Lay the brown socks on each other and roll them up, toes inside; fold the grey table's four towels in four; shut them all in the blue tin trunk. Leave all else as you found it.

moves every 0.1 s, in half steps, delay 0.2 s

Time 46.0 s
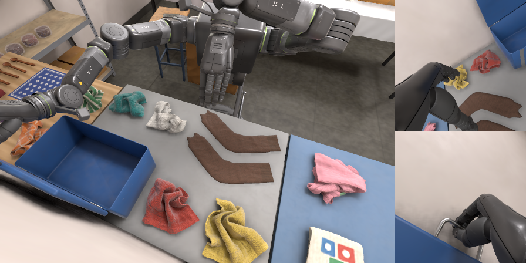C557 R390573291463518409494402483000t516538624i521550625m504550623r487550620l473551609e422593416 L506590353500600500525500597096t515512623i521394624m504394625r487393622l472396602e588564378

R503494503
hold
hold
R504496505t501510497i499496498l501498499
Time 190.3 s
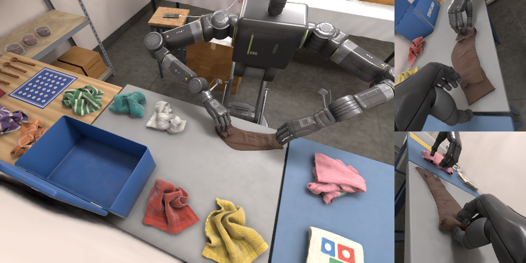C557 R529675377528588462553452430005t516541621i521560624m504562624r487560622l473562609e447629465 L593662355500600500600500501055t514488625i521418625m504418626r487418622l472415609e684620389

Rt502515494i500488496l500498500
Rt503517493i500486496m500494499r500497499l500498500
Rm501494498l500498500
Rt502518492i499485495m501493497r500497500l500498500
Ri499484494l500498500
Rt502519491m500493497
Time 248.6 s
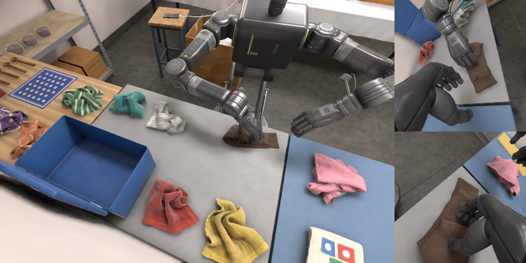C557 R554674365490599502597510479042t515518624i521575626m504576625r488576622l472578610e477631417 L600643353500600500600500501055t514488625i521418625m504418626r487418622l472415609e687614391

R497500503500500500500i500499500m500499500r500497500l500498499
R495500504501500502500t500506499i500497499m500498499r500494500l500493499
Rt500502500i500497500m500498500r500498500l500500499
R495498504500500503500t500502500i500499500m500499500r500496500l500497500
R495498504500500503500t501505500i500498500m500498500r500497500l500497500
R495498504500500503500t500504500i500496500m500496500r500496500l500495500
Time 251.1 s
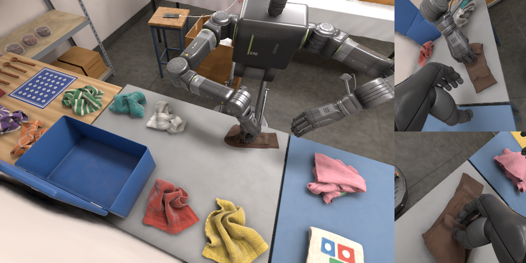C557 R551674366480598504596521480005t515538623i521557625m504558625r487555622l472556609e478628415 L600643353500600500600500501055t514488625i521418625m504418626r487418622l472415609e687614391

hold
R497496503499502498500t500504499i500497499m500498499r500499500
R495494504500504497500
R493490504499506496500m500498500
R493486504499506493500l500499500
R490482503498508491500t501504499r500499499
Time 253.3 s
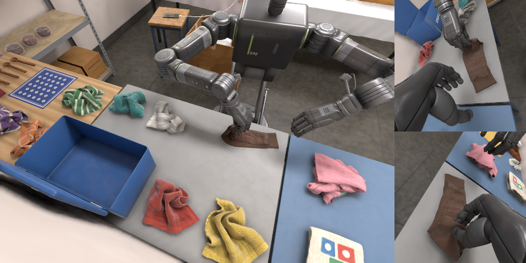C557 R542663370494600503587507451003t515539623i521556624m504557625r487552622l472554609e464625427 L600643353500600500600500501055t514488625i521418625m504418626r487418622l472415609e687614391

R485492510499512496500
R484492509496512495500
R485492510497510497500
R489492509497508497500
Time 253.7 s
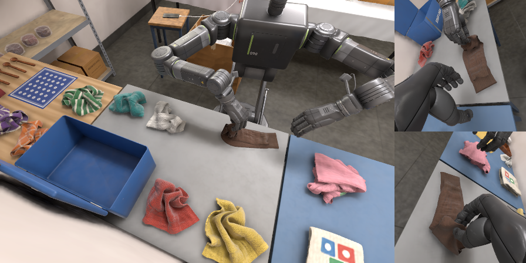C557 R539661372497600502582503443003t515539623i521556624m504557625r487552622l472554609e460625433 L600643353500600500600500501055t514488625i521418625m504418626r487418622l472415609e687614391

R494494505
hold
hold
hold
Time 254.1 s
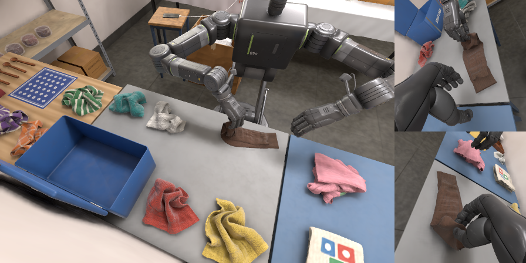C557 R537660373499600500579501439003t515539623i521556624m504557625r487552622l472554609e458625435 L600643353500600500600500501055t514488625i521418625m504418626r487418622l472415609e687614391

R500498503
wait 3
R500496503501502502500
R498494504504502505500
R497492503508504509500
R495490504512506514500
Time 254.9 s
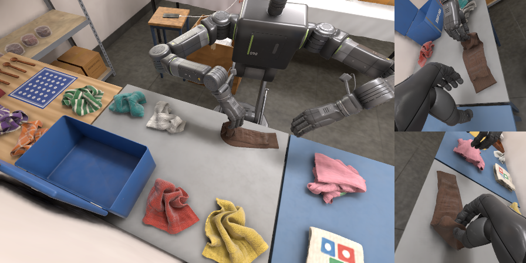C557 R537660373498600501579502438003t515539623i521556624m504557625r487552622l472554609e458625435 L600643353500600500600500501055t514488625i521418625m504418626r487418622l472415609e687614391

R493486504513506515500
R493486504514506517500
R491486505516506518500
R492488507516504518500
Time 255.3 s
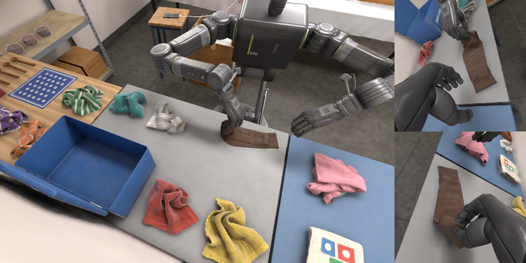C557 R535658374488599510575516436003t515539623i521556624m504557625r487552622l472554609e461621430 L600643353500600500600500501055t514488625i521418625m504418626r487418622l472415609e687614391

R492488507514504517500
R491488508516504518500
R491490508516502518500t501505499
R490490506516502518500e520474477
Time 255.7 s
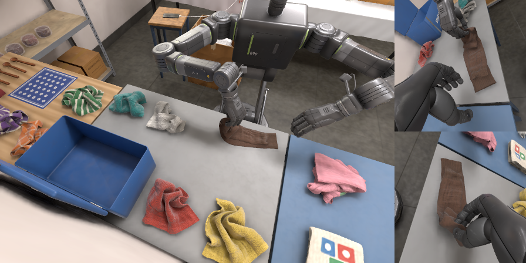C557 R533656375476595522570532436003t515538623i520556624m504557625r487552622l472554609e465616425 L600643353500600500600500501055t514488625i521418625m504418626r487418622l472415609e687614391

R491492508516502518500
R489492509516502518500
R489492509516502515500
R491492508515502514500
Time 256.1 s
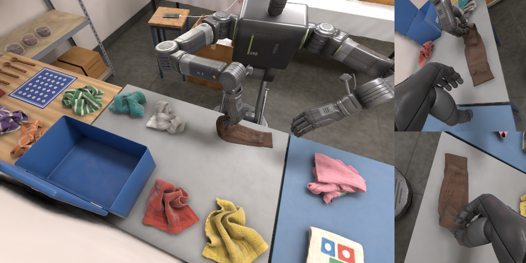C557 R531654376466589531565546439003t515539623i520556624m504557625r487552622l472554609e468612421 L600643353500600500600500501055t514488625i521418625m504418626r487418622l472415609e687614391

R493494504509502511500i500497500
R495496504507502508500
Ri500496499r500499500
Rm500498500l500499500
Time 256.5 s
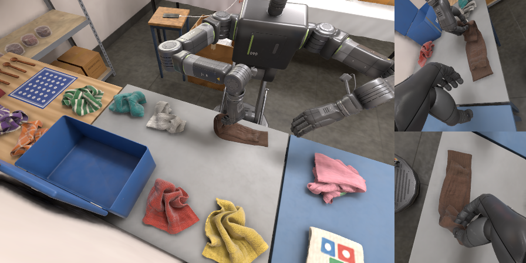C557 R529653378459582540559557443002t515539623i521556625m504557625r487552622l472554609e472610418 L600643353500600500600500501055t514488625i521418625m504418626r487418622l472415609e687614391

Rt501506499
Rt501506498
Ri500496499m500497499r500499500
Rt501507498l500499500
hold
Rt501507498
Rm500497499r500499500
hold
R497498503
R495500504501500502500i500495499
R494504505503500503500
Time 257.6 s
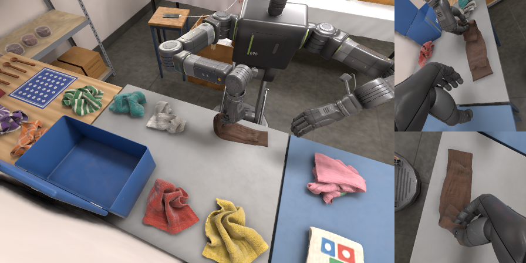C557 R529653378458582540559558443002t515539624i521555625m504556625r487550622l472552609e473610418 L600643353500600500600500501055t514488625i521418625m504418626r487418622l472415609e687614391

R494506508503500503500
R492508509504500505500t501508498i499495498m500497499l501499500
R491508508504500505500
R491510508504500505500
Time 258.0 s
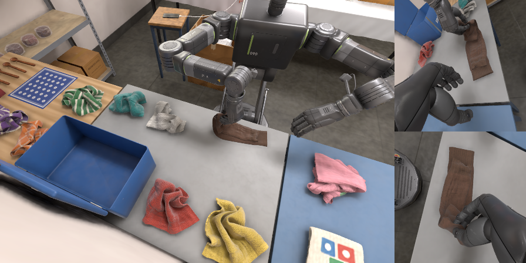C557 R528654379457580542558560444002t515538624i521555626m504555625r487550622l472552609e472610418 L600643353500600500600500501055t514488625i521418625m504418626r487418622l472415609e687614391

R489510509504500505500r500499500
R489510509505500506500m500496499
R489510509505500506500
R491510508504500505500l500499500
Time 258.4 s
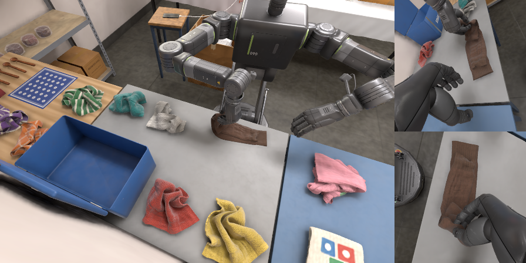C557 R525657380454577545555564447001t515539624i521555625m504555626r487549622l473551609e472611418 L600643353500600500600500501055t514488625i521418625m504418626r487418622l472415609e687614391

R489510509504500505500t501509497i500494498
R491510511504500505500
R491510511504500505500
R491510511504500505500
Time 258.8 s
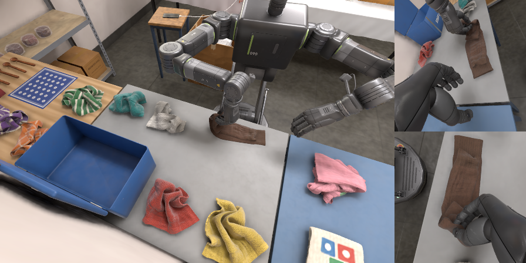C557 R524659381451574547553567448001t515538624i521555625m504555626r487549622l473550609e472612418 L600643353500600500600500501055t514488625i521418625m504418626r487418622l472415609e687614391

R489510509505500506500
R491510508505500506500
R492510509505500503500
R492510509505500503500
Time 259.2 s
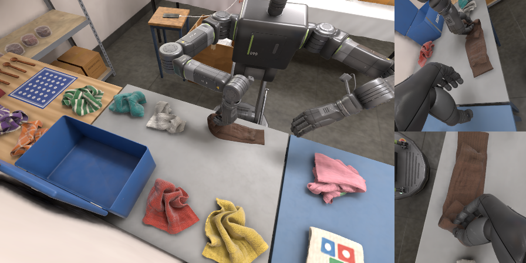C557 R522661383449570549550571451001t515538624i521555625m504555626r487549622l473550609e472613418 L600643353500600500600500501055t514488625i521418625m504418626r487418622l472415609e687614391

R491510508504500505500
R492508507
R495504507501500502500
R497502505501500502500
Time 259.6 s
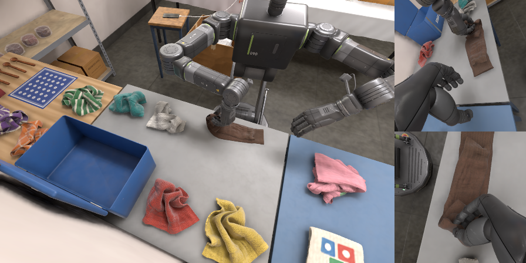C557 R520664385447567551548574453001t515538624i521554625m504555626r487549622l473550609e472614418 L600643353500600500600500501055t514488625i521418625m504418626r487418622l472415609e687614391

hold
hold
hold
hold
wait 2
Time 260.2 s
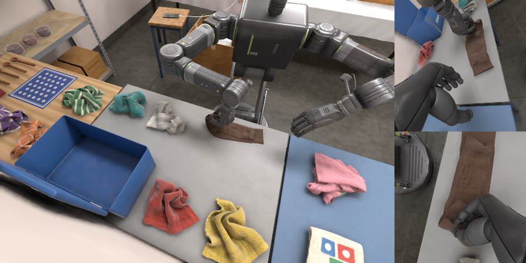C557 R520664385446566552548575454001t515538624i521554625m504555626r487549622l473550609e472614418 L600643353500600500600500501055t514488625i521418625m504418626r487418622l472415609e687614391

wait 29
R500496500e505486496
R502494499501500502500e508480493
R505492496503500503500e512478490
R507494496503500503500e515482487
R510494494503500503500 Le500494500
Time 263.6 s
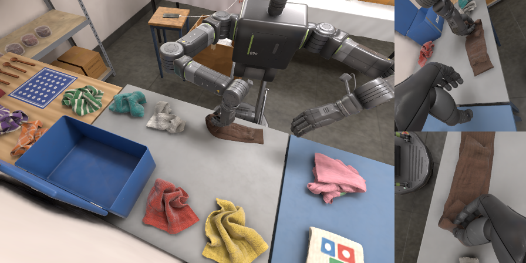C557 R520664385445565553547576454001t515538624i521554625m504555626r487549622l473550609e473611417 L600643353500600500600500501055t514488625i521418625m504418626r487418622l472415609e687614391

R511496491
R511500491500498500500
R511502491
R511502491500498500500
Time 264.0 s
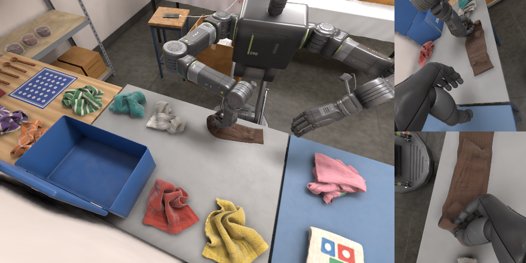C557 R522663383444564553546577456001t515538624i521554625m504555626r487549622l473550609e476609415 L600643353500600500600500501055t514488625i521418625m504418626r487418622l472415609e687614391

R511502491500498500500
R509504492
R509506492500498500500
R509508492
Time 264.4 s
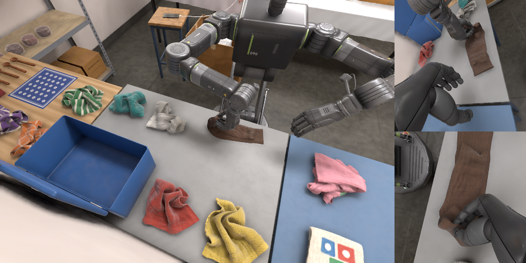C557 R524664380444564553546577456001t515538624i521554625m504555626r487549622l473550609e479610413 L600643353500600500600500501055t514488625i521418625m504418626r487418622l472415609e687614391

R509510492500498500500
R508510493
R509510495
R506510495
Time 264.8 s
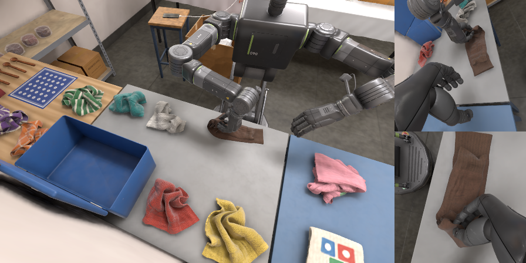C557 R526666378443563552547577457001t515538624i521554625m504555626r487549622l473550609e481611411 L600643353500600500600500501055t514488625i521418625m504418626r487418622l472415609e687614391

R505510496500498500500
R502512499
R503512500
R500510500
